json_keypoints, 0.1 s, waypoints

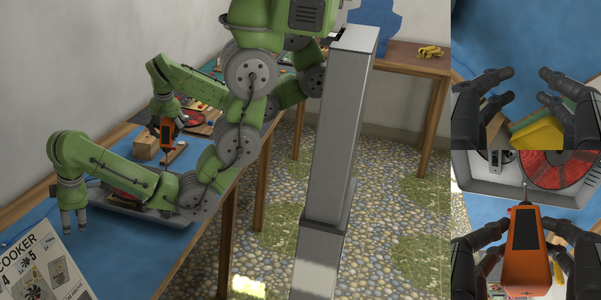R 431 -152 219, 8 -33 -94, 98 21 1, 34, tips 19 -25 145, 18 26 145, -18 26 145, -18 -25 146. L 476 309 160, 20 -21 -96, -61 74 -29, 30, tips 19 23 147, 18 -23 147, -18 -23 146, -18 23 147. Base. Camera -193 1188 925, 27 -85 -46, -94 -33 6
{"right": {"points": [421.1, -112.3, 331.6, 404.4, -157.6, 218.5, 457.7, -146.3, 219.2], "thumb": [18.6, -25.0, 145.4], "index": [18.4, 25.5, 145.4], "middle": [-18.4, 25.5, 145.4], "ring": [-18.4, -25.1, 145.6]}, "left": {"points": [451.4, 333.5, 275.1, 460.4, 326.9, 153.0, 490.8, 290.1, 167.4], "thumb": [18.7, 23.3, 146.7], "index": [18.4, -22.6, 146.5], "middle": [-18.4, -22.5, 146.2], "ring": [-18.4, 22.7, 146.6]}, "base": [0.0, 0.0, 0.000]}

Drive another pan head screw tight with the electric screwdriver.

{"right": {"points": [421.6, -111.9, 332.1, 411.8, -156.0, 219.1, 451.1, -147.9, 219.6], "thumb": [18.5, 13.9, 123.4], "index": [19.4, -27.7, 106.9], "middle": [-17.4, -28.1, 108.5], "ring": [-17.4, 27.4, 112.2]}, "left": {"points": [451.5, 333.3, 274.7, 460.4, 326.7, 152.7, 490.7, 290.1, 167.0], "thumb": [18.7, 22.5, 146.7], "index": [18.4, -22.2, 146.5], "middle": [-18.4, -22.2, 146.2], "ring": [-18.4, 22.2, 146.7]}, "base": [0.2, 0.4, 0.000]}
